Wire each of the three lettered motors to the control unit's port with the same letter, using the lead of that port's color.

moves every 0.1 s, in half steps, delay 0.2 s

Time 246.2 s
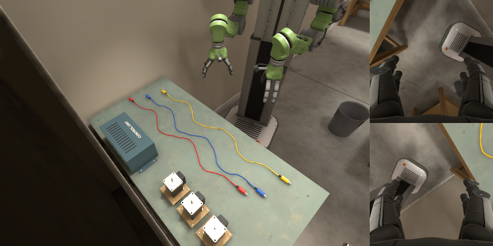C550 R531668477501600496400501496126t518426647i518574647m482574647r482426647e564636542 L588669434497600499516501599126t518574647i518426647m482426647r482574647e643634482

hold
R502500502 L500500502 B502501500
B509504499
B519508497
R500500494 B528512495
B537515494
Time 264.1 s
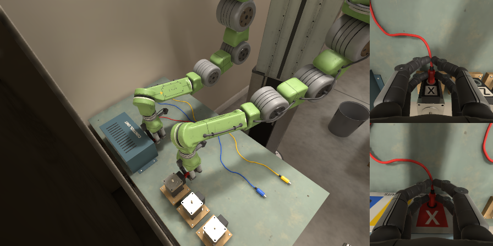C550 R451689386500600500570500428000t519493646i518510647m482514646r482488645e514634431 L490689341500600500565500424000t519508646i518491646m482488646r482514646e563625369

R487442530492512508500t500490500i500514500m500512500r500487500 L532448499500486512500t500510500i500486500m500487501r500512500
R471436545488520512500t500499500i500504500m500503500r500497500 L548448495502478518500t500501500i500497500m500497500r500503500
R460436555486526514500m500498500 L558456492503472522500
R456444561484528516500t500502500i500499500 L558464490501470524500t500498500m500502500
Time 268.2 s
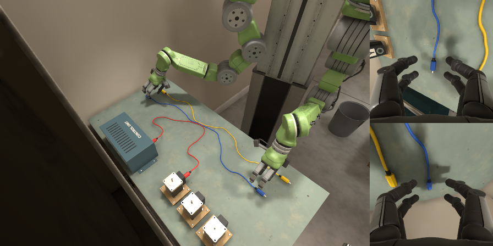C550 R437688467454589505438472427055t519465646i518536646m482536647r482464646e539652453 L558687328469590469566544561055t519535646i518464646m482464646r482536646e629655399

R484518502497498462500t500505500i500495500m500495500r500505500 L488520488525504473500t500495500i500504500m500505500
R486520500497498462500t500505500m500495500 L488522488525504473500i500504500m500505500r500496500
R488522502497498464500t500505500i500496500m500495500r500505500 L490524490523502475500t500495500i500504500m500505500r500496500
R490526502497496470500t500505500i500496500m500495500r500505500 L494528492519502479500t500496500i500504500m500505500r500496500
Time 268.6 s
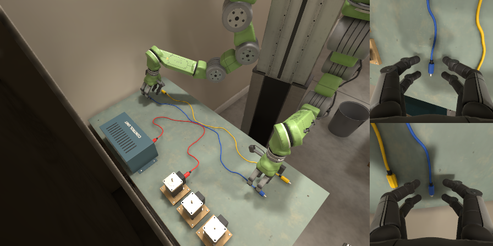C550 R435691468476597502433485427042t519472647i518530646m482529647r482470646e524648455 L556691327483597484573523565043t519529646i518470646m482470646r482530646e619653389

R494526502497496478500t500505500i500496500m500495500 L496526496514502486500t500496500i500504500m500505500r500496500
R500522502500498488500t500505500i500496500m500495500r500505500 L500524498508502492500t500496500i500504500m500505500r500496500
R502512502500500494500t500505500i500496500m500495500r500505500 L502514500t500496500i500504500m500505500r500496500
Rt500505500i500496500m500495500 Lt500496500i500504500m500505500r500496500
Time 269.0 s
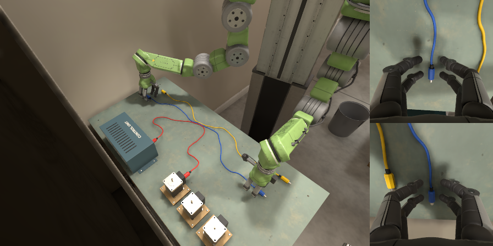C550 R433697468497600500433498426032t519478646i518525646m482524647r482476646e510643457 L554697325498600498576503565034t519524646i518474646m482476646r482526646e609650380

Rt500505500i500496500m500495500r500505500 L504498500500500500500t500496500i500504500m500505500r500496500
Rt500505500i500496500m500495500r500505500 Lt500496500i500504500m500505500r500496500
Rt500505500i500496500m500495500 Lt500496500i500504500m500505500r500496500
Rt500505500i500496500m500495500r500505500 Lt500496500i500504500m500505500r500496500
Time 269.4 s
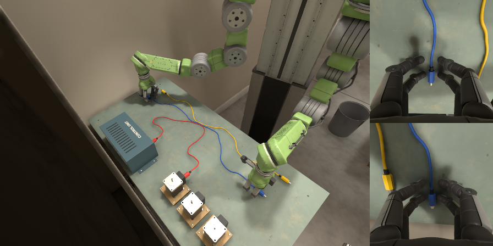C550 R433699468500600500433500426021t519484646i518521646m482518647r482481646e509643457 L554699325500600500576500565024t519519646i518479646m482482646r482521646e609650379

Rt500505500i500496500m500495500r500505500 Lt500496500i500504500m500505500r500496500
Rt500505500i500496500m500499500r500500501 Lt500496500i500504500m500505500r500496500
Rt500505500i500496500r500499500 Lt500496500i500504500m500501500r500501500
Rt500505500i500496500 Lt500496500i500504500r500501500
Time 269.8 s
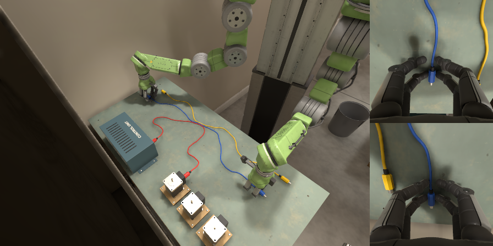C550 R433699468500600500433500426011t519490647i518517646m482514647r482485647e509643457 L554699325500600500576500565015t519514646i518483646m482487647r482517646e609650379

Rt500505500i500496500 Lt500496500i500504500m500500499
Rt500506499i500496500 Lt500496500i500504500
Rt500506499i500495500 Lt500496500i500504500
Lt500496500i500504500
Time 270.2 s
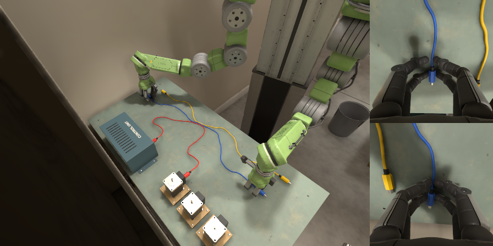C550 R433699468500600500433500426002t519495647i518513647m482514647r482484647e509643457 L554699325500600500576500565005t519509646i518488646m482487647r482518647e609650379

Rt500502499i500494499 Lt500495500i500504500
Rt500509496i500488495m500489496r500511496 Lt500495500i500505500
Rt500523487i500469483m500470484r500530485 Lt500494499i500506499
Rt500535475i500455466m500456468r500544469 Li500507499
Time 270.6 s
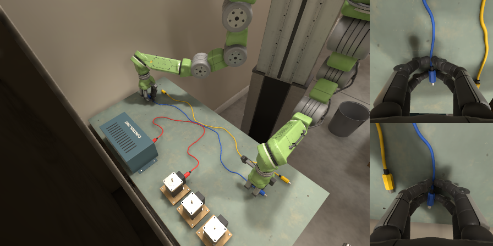C550 R433699468500600500433500426001t519495648i518512648m482514647r482484647e509643457 L554699325500600500576500565000t519506647i518490647m482487646r482518647e609650379

Rt500538471i500451459m500452462r500547464 Lt500497499i500508499
Ri500452460 Lt500488494i500516492m500512495r500487495
Rr500545466 Lt500474485i500534478m500531483r500468484
Lt500463473i500547460m500544467r500454469
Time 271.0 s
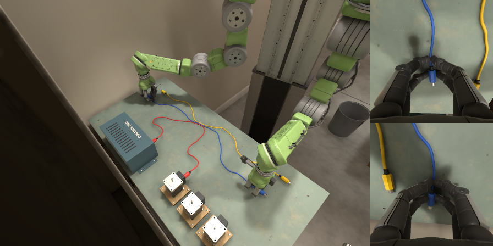C550 R433699468500600500433500426000t519496648i518511647m482513646r482488645e509643457 L554699325500600500576500565000t519505648i518491648m482487646r482518647e609650379

Lt500463471i500549457m500545465r500454467
Lt500477483i500535474m500532479r500467480
L502498500t500507497i500502494m500502497r500496497
L502496500t500526500i500475499m500478501r500519501
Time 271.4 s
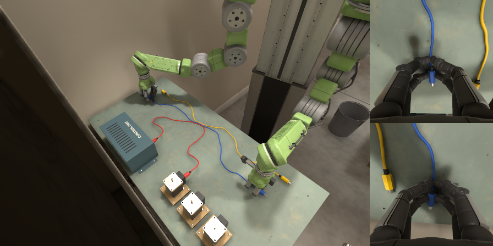C550 R433699468500600500433500426000t519497647i518511647m482513646r482488645e509643457 L554699325500600500576500565000t519503647i518492648m482489645r482514645e609650379

L502494502t500533501i500468500m500474501r500523501
L504492502496500504500t500529501i500469502m500473501r500525501
L504488504492500508500t500514500i500486500m500487500r500512500
L506480504486500514500t500503500i500496500m500497500r500503500
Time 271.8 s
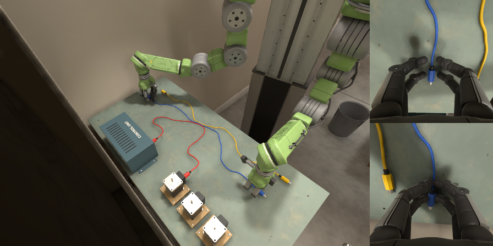C550 R433699468500600500433500426000t519497647i518511647m482513646r482488645e509643457 L554698325500600500576500565030t519523646i518478646m482475646r482526646e609650379

L508474506483500518500
L510470506479500523500i500501501
L510470508477500525500
L510468508475500525500
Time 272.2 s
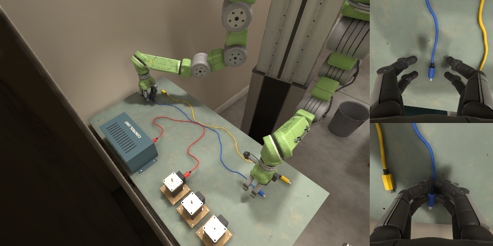C550 R433699468500600500433500426000t519497647i518511647m482513646r482488645e509643457 L555694326491599491576513564057t519537646i518463646m482463646r482537646e614652384

Rt500536472 L512470510477500523500
L514470512479502521500
L514476512483502518500
L512496510490500510500
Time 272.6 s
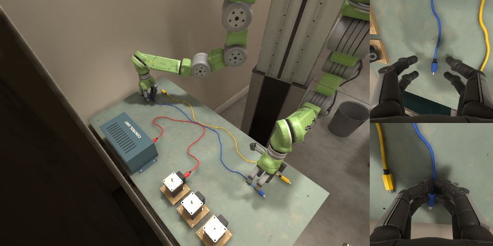C550 R433699468500600500433500426000t519497647i518511647m482513646r482488645e509643457 L556688327474593475571536560056t519536646i518464647m482464646r482536646e624655394

L508516506498500502500
L504516502
hold
hold
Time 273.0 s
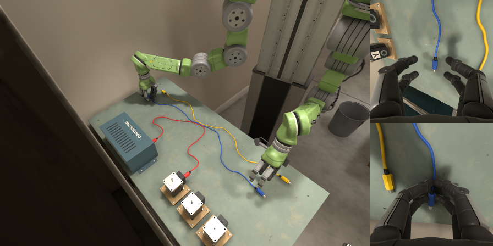C550 R433699468500600500433500426000t519497647i518511647m482513646r482488645e509643457 L558686329467589468569546556056t519536646i518464647m482464646r482536646e630655400

hold
L500502498506500494500t500497500i500503499m500503500r500498500
L496508494514500488500t500495500i500505499m500505500r500495500
L494512490519502481500i500505500
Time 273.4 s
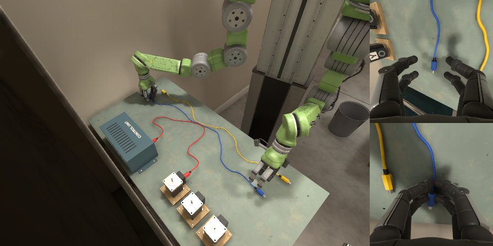C550 R433699468500600500433500426000t519497647i518511647m482513646r482488645e509643457 L558687329467589468569546556056t519536646i518464647m482464646r482536646e630655400

L492516490523502475500t500495500i500505500m500505500r500495500
L490520490525504473500t500495500i500504500m500505500r500496500
L490522490525504473500t500495500i500505500m500505500r500496500
L492524490523504475500t500495500i500505500m500505500r500496500
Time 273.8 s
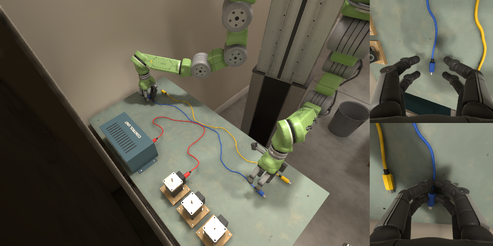C550 R433699468500600500433500426000t519497647i518511647m482513646r482488645e509643457 L557690327479596480574529560046t519531647i518469646m482468646r482532646e622654392

L494526492521502479500t500495500m500504500r500496500
L498528496516502486500t500495500i500504500m500504500r500496500
L500524498508500492500t500495500i500504500m500504500r500496500
L502514500502500496500t500495500i500504500m500504500r500496500
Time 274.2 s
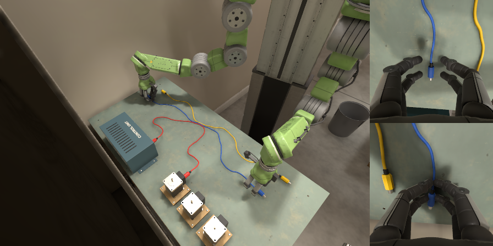C550 R433699468500600500433500426000t519497647i518511647m482513646r482488645e509643457 L555695326496600497579505561035t519525647i518474646m482474646r482528646e611650381

L502504500t500495500i500504500m500504500r500496500
Lt500495500i500504500m500504500r500496500
Lt500495500i500504500m500504500r500496500
Lt500495500i500504500m500504500r500496500
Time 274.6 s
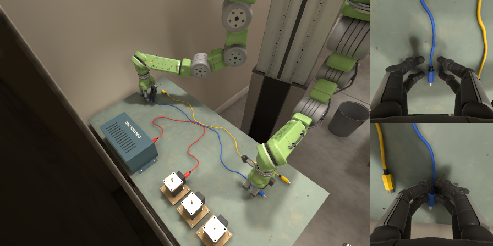C550 R433699468500600500433500426000t519497647i518511647m482513646r482488645e509643457 L555699326500600500579500561024t519519646i518479646m482478646r482523646e609650379

Lt500495500i500504500m500504500r500496500
Lt500495500i500504500m500504500r500496500
Lt500495500i500504500m500504500r500496500
Lt500495500i500504500m500504500r500496500
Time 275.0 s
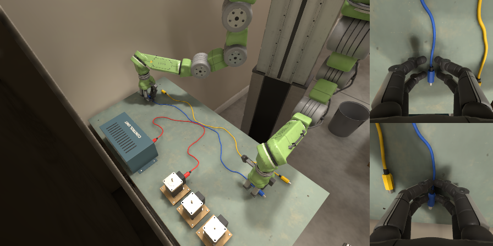C550 R433699468500600500433500426000t519497647i518511647m482513646r482488645e509643457 L554699326500600500579500561014t519512646i518483646m482483646r482519646e609650379

Lt500495500i500504500m500504500r500496500
Lt500495500i500504500m500499500r500501500
Lt500495500i500504500m500499500r500501500
Lt500494500i500505500
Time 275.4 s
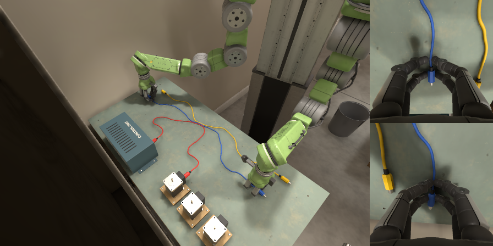C550 R433699468500600500433500426000t519497647i518511647m482513646r482488645e509643457 L555699326500600500579500561003t519507647i518488646m482486647r482515647e609650379

Li500506500
Li500507499
Lt500496498i500504498m500501500
R502496500500498502500 L502500500500502500500t500482490i500524488m500521491r500480491
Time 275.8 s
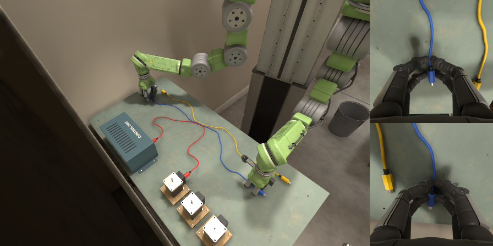C550 R433699468500600500433500426000t519498647i518511647m482513646r482488645e509643457 L554699326500600500579500561000t519504649i518488648m482485647r482516647e609650379

R502490500502496506500 L502492500496506504500t500470480i500540473m500538477r500463478
R502480498504492512500 L502480502490510506500t500462470i500551458m500547464r500453465
R504468494507484520500 L502466502484516510500e523498523
R502460492509478524500 L498460502480522513500m500545465e525498527
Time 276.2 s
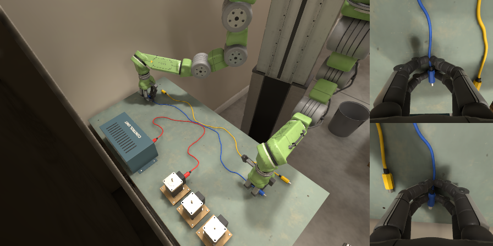C550 R432698468499600501434500425000t519498647i518511647m482513646r482488645e510643457 L554698325499600499580501560000t519504648i518488648m482488646r482514645e609650379

R500456486509476526500 L492458502478526515500e525500527
R496458482509474526500 L488460502478528513500r500455467
R491460476509472524500 L484462500478530511500
R487464472509470522500 L480466501480532511500
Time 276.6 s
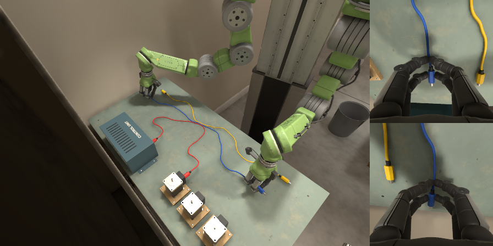C550 R432690466480598505448494415000t519498647i518511647m482513646r482488645e520645455 L553690326488598485588517544000t519502647i518489648m482488646r482513645e615650385

R485468466509470522500 L474468501480534509500
R483470462509470522500 L472472501480532509500
R481472457509468520500 L470474501482532506500
R479474455508466518500 L470478501482534506500
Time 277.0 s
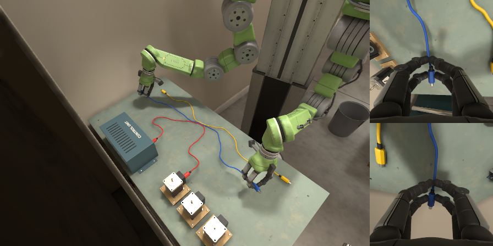C550 R429683460466594506465493406000t519498647i518511647m482513646r482488645e524646453 L548684325479595476594527523000t519502647i518489648m482488646r482513645e616651387

R483478452508466516500 L468480501484536504500
R489484450508464514500 L466484503486536504500
R499490452506464508500 L464488503488536502500
R507494454506462502500 L466494505492538500500
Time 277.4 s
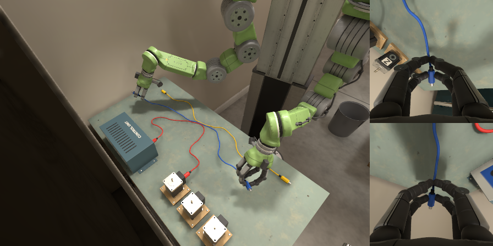C550 R424678451453588502489496401000t519498647i518511647m482513646r482488645e526647452 L541679325469590471595532496000t519502647i518489648m482488646r482513645e617651388

R517500456506462496500 L466498507494538496500
R525508457508464492500 L466502507496536492500
R531512463510466488500 L468510509498536488500
R535516467512468484500 L470516511500536484500
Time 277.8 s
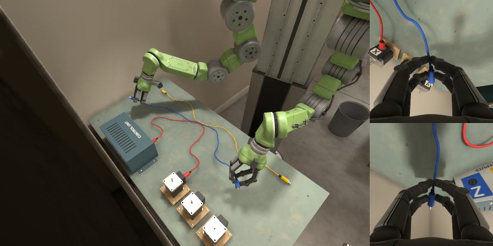C550 R424677441452588493516501401000t519498647i518511647m482513646r482488645e527647451 L533677326462589475590530469000t519502647i518489648m482488646r482513645e614651386

R533518467511468482500 L470520509499534480500
R527518469511470482500 L470520507501532478500
R519518469511470480500 L470522503503530478500
R513520470511470480500 L470522499503530476500
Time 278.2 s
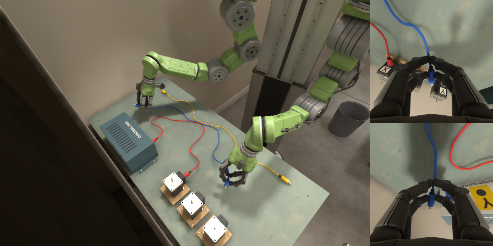C550 R431681433464593491539506408000t519498647i518511647m482513646r482488645e527646450 L526681328467593483582520446000t519502647i518489648m482488646r482513645e606649381

R505520470511472478500 L468522493505528476500
R497520472511472476500 L470520489507526476500
R489516472511474476500 L470518485509524474500
R485514474511478478500 L472516483507524476500
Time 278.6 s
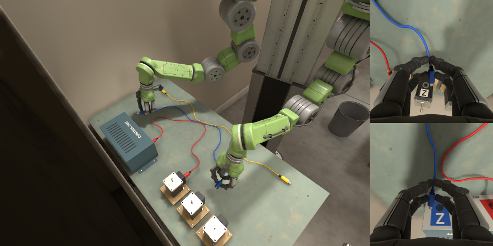C550 R434686427480598493558506419000t519498646i518511647m482513646r482488645e520642447 L520686328481598491571508430000t519502647i518489648m482488646r482513645e595643374

R487510480509484482500 L480510485506518482500
R492506486506488488500 L490508490506512486500
R498500494502494494500 L498502494
R502498500 L502498500
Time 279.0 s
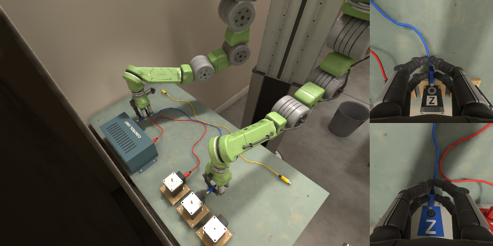C550 R431689421497600499571502430000t519498646i518511647m482513646r482488645e508637442 L514690325497600499560501420000t519502647i518489648m482488646r482513645e581636366

hold
hold
hold
hold
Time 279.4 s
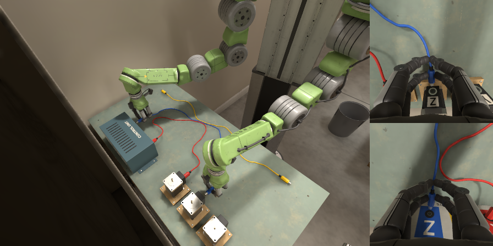C550 R431690421500600500573500432000t519498646i518511647m482513646r482488645e505635442 L513690324500600501558500418000t519502647i518489648m482488646r482513645e579634365

R498498498 L498498496500498500500
R494496494500498500500 L496496494498494500500
R492496492 L494496492498494500500
R492496494 L494498494500494500500
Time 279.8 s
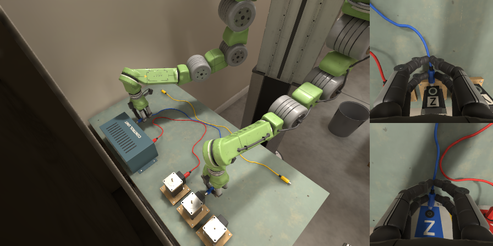C550 R430690420500600500573500432000t519498646i518511647m482513646r482488645e505635441 L513690324500600501558500419000t519502647i518489648m482488646r482513645e578633365

R494498494 L494498494500496502500
R492496492 L492496492
R494498492 L494498492
R492498490 L492496490500498500500
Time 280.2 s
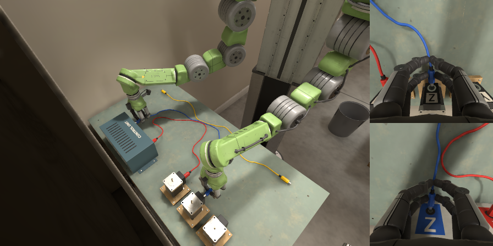C550 R428690419500600500574500432000t519498646i518511647m482513646r482488645e502634440 L511690322500600500561500421000t519502647i518489647m482488646r482513645e576632363

R492496490 L492496490
R490494490 L490496488
R488494488 L490496488
R486496486500500502500 L488496486
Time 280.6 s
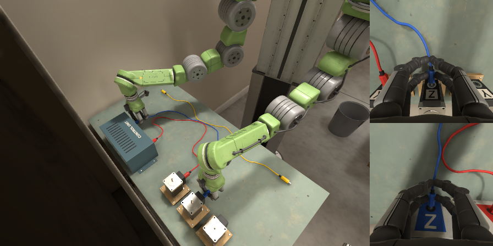C550 R426690417500600500574500433000t519498646i518511647m482513646r482488645e500634439 L509690321500600500562500422000t519502647i518489647m482488646r482513645e574631362

R484496484m500452463 L484496482
R482496483 L481496481
R477494481 L479498481
R479496481 L477498479
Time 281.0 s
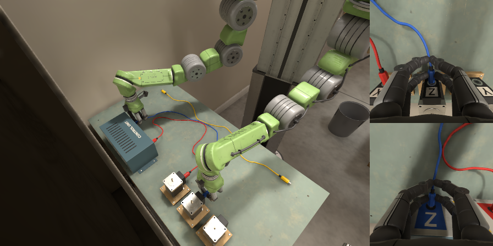C550 R425689416500600500574500433000t519498646i518511647m482513646r482488645e497633438 L507689320500600501562500422000t519502647i518489647m482488646r482513645e571629360

R477498481
hold
hold
R488498488 L488500486
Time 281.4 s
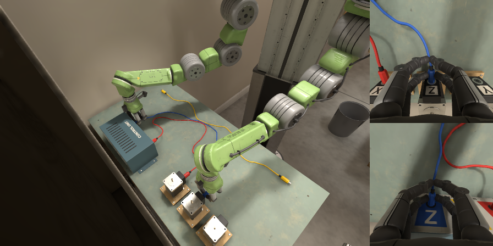C550 R425689416500600500574500433000t519498646i518511647m482513646r482488645e496632437 L507689320501600501562500422000t519502647i518489647m482488645r482513645e570628359

R496498496 L496500492
R502498500 L502500498
R506498504 L506498502
L506498502
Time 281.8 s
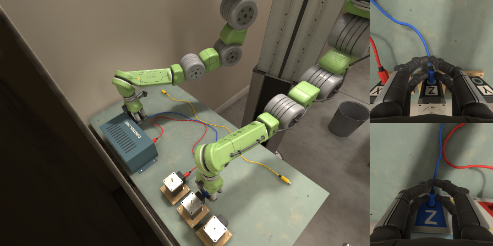C550 R425689416500600500574500433000t519498646i518511647m482513646r482488645e498633438 L508689320500600501562500422000t519502647i518489647m482488645r482513645e572630360

R504498502e502492502 Le502504502
R504496502
hold
hold
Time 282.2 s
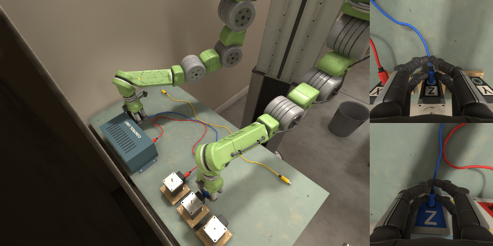C550 R425689416500600500574500433000t519498646i518511647m482513646r482488645e499633438 L508689320500600500562500421000t519502647i518489647m482488646r482513645e573631361

hold
hold
Rt499529478i500456466m500457469r500540472 Lt499469477i500545465m500541471r500460472
R506494504t500506493i500479487m500479488r500518490 L504496502t499492492i500521486m500519489r500481490
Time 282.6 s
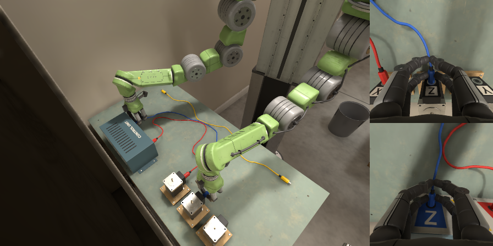C550 R425689416500600500574500433000t519498646i518511647m482513646r482488645e499632439 L508689320500600500562500421000t519502647i518489647m482488646r482513645e574631361

Rt500477500i500512498m500511499r500488500 Lt499522499i500488498m500488500r500511500
R506490504t500469501i500526500m500523500r500476501 L506490502t499529500i500475499m500476501r500523501
R506476508t499463501i500532501m500526500r500473501 L512476506498498502500t499536500i500469501m500473501r500526501
R504460512498504504500t499480500i500523501m500519501r500481501 L518458507498496502500t500520500i500479501m500481501r500519501
R501450524492514508500t500494500i500508500m500507500r500493500 L532440513494486506500t500507500i500492500m500493500r500507500
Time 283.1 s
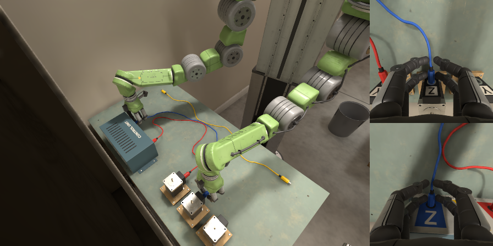C550 R425689416500600500574500433019t519482646i518517645m482520645r482480645e500632439 L508689320500600500562500422019t518518646i518483645m482481645r482520645e574631361

R495446534488524514500m500500501 L548428515490476510500
R491452542485528518500r500501501 L563432518488468512500i500501500m500501500r500499500
R489462542485530520500m500499500 L565440518488466512500t500499500
R487474540487530520500 L563452518486464510500
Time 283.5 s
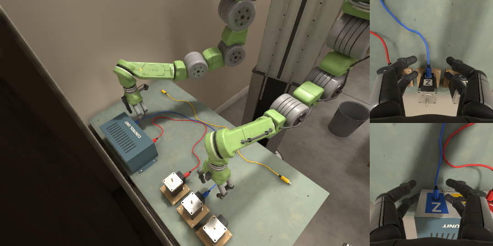C550 R424680421494600496567501426058t518463646i518537646m482537646r482463646e503631442 L514678322495600495569500428058t518537646i518463646m482463646r482537646e581632366

R485482538489530520500r500501500 L560458516486464508500
R485486538491530520500 L560464516486464508500
R487488538491530522500 L560468514486464506500
R495490540491532522500 L562474516486462504500
